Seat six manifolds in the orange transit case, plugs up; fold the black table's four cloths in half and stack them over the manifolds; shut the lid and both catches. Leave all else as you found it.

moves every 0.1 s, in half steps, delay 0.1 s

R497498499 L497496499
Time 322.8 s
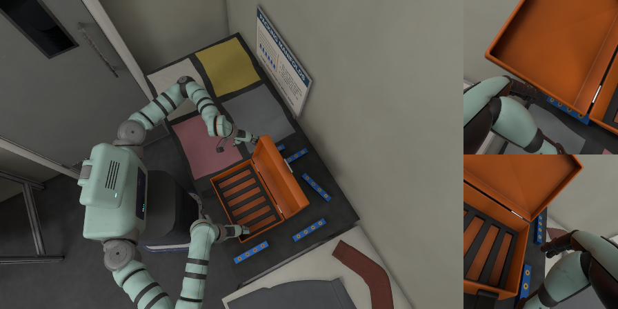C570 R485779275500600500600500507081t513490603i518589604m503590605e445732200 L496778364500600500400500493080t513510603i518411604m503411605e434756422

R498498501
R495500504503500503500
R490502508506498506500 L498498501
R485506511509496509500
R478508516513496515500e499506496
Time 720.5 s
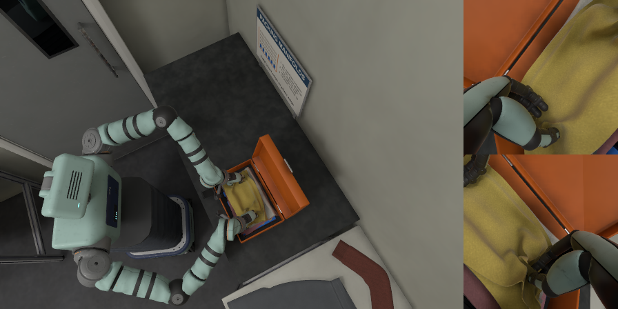C570 R499809291502600501587498549000t513535602i517546605m503545604e433778221 L483814330495600498406495467022t513476603i517442605m504441604e423725371

Lt502479491i500515495m500508498
L498498501501500497500t501487495i500510497m500506499
Lt501489496
Lt501488495i499511497m500505500
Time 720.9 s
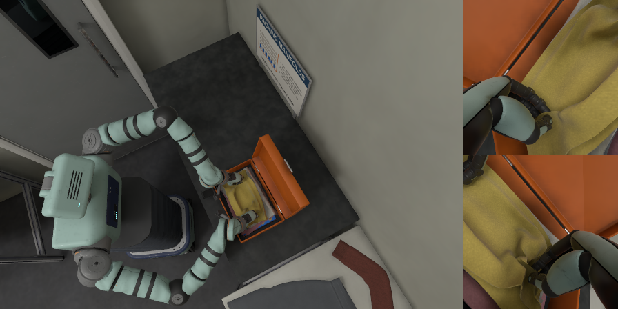C570 R499809291502600501587498549000t513535602i517546605m503545604e433778221 L483814330497600498406496467000t515462600i518450603m503448603e423725371

Lt501487494i499512496m500506499
L496498501501500497500t501486494m500506499
L496500501i499513495m500506498
Lt501485493i499514495m501507498
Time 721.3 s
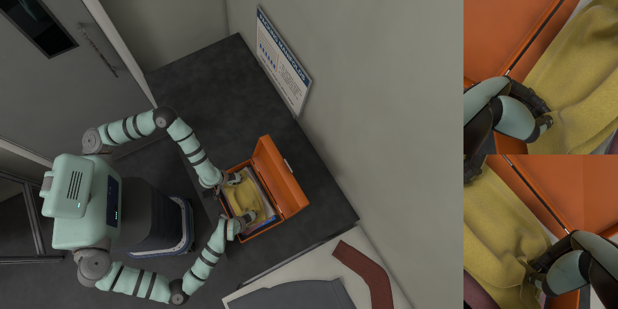C570 R499809291502600501587498549000t513535602i517546605m503545604e433778221 L483814330498600499405498467000t515462601i518451604m503450604e423725371

L498500501499500498500t501483491i499516494
Lm501507497
L496500501501500497500t501481490i499516493m500507497
Lm500508497
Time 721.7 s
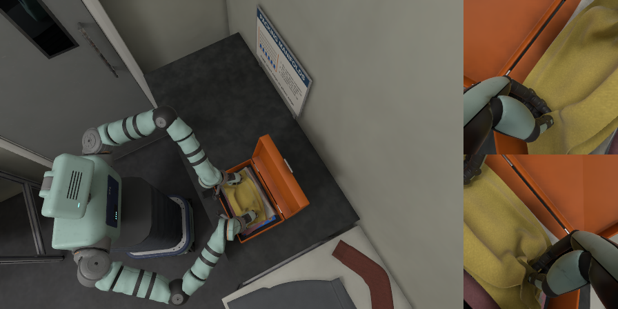C570 R499809291502600501587498549000t513535602i517546605m503545604e433778221 L483814330499600499405499467000t515463601i518451604m504451604e423725371

L497500499i498516493
hold
Lt500480490i496516493
hold
Lt501479489
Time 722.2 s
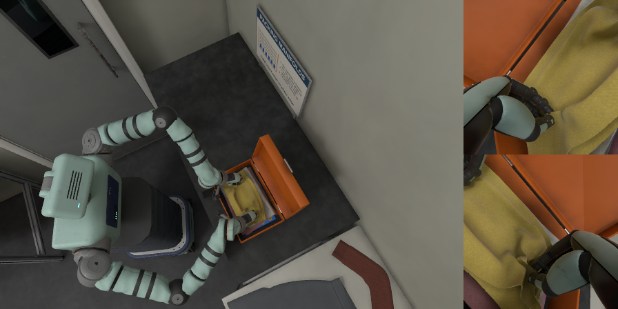C570 R499809291502600501587498549000t513535602i517546605m503545604e433778221 L483814330500600500405500467000t516463602i521452605m504452604e423725370

Li497518492m500508496
hold
hold
hold
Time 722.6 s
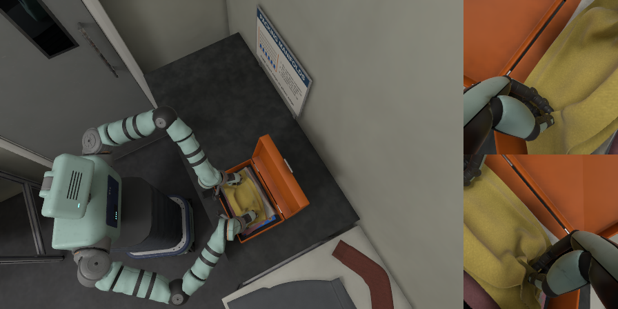C570 R499809291502600501587498549000t513535602i517546605m503545604e433778221 L483814330500600500405500467000t516463602i523452605m504453604e423725370

hold
L498498501t499478488
L496496501
L496492501
L496488501
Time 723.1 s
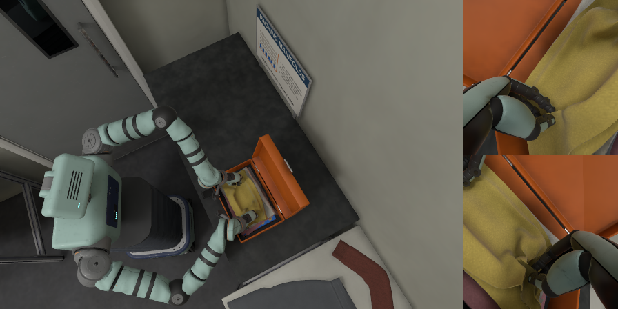C570 R499809291502600501587498549000t513535602i517546605m503545604e433778221 L483813330500600500405499467000t517463602i524452605m504453604e423725370

L497486503
L495486504500498500500
L494488506500496500500
L494490508500496500500
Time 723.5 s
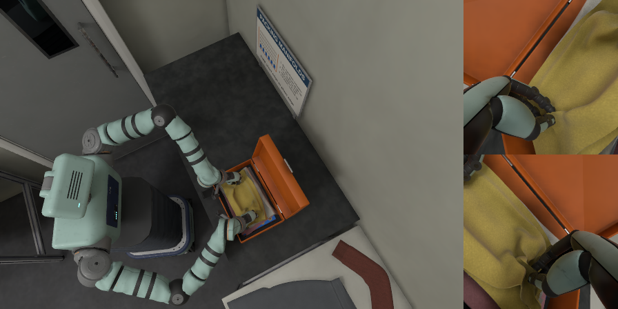C570 R499809291502600501587498549000t513535602i517546605m503545604e433778221 L483811331500600500406499467000t517463602i524452605m503453604e423723371

L493492511500494500500
L491494511500492500500
L491494511500492500500
L492494513500494500500
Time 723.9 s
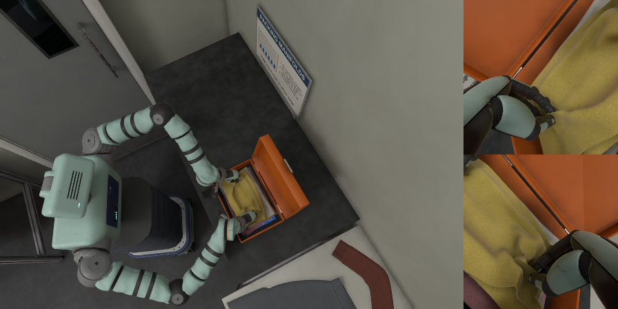C570 R499809291502600501587498549000t513535602i517546605m503545604e433778221 L482810333500600499408499462000t517463602i524452605m503453604e422722372

L492494513500494500500
L492494513502492499500
L493494511502492499500
L492496509500494500500
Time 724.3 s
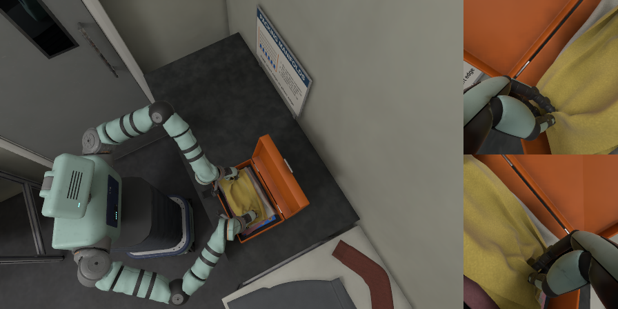C570 R499809291502600501587498549000t513535602i517546605m503545604e433778221 L480809336500600500410500457000t517463602i524452605m503453604e421720373

L492496509500494500500
hold
L497496503
Lm500508496
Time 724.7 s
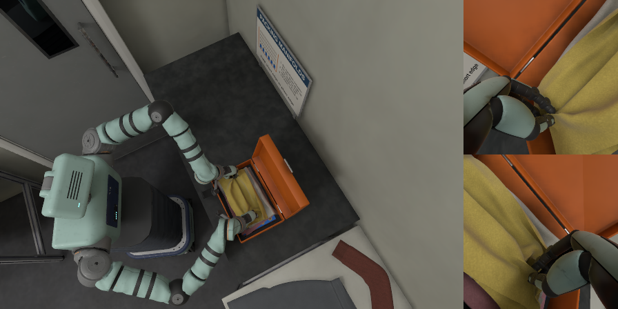C570 R499809291502600501587498549000t513535602i517546605m503545604e433778221 L480809337500600500411500454000t516462602i524454605m504454603e421720373

Li493514493
Lt502480489
hold
Li495515493
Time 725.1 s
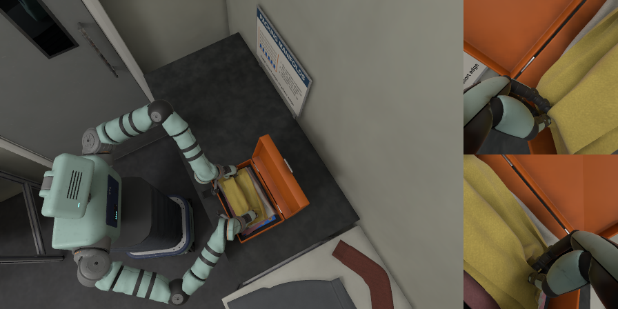C570 R499809291502600501587498549000t513535602i517546605m503545604e433778221 L480809337500600500411500454000t512460601i522454604m502453604e421720373

L497498499
Li497516492m502508497
Li501518492
L498496501
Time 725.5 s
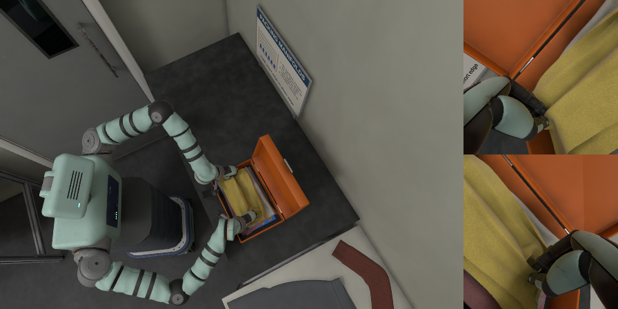C570 R499809291502600501587498549000t513535602i517546605m503545604e433778221 L480809337500600500411500454000t510460601i517453605m503453604e421720373

Lm501509496
Lt506480490m500509496
L498498501
Lt506480489
Lt506480489i499518491m501510495
hold
R496500501 L496498499
R494504500 L496502499
